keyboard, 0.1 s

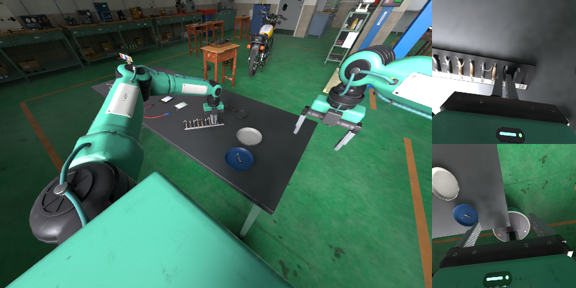R 319 317 332, 0 100 0, 78 0 -62, 110. L -14 545 713, 0 100 1, 98 0 19, 7. Camera 569, 0 72 69, 100 0 0

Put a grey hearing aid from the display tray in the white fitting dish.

L> r6 s1 x3
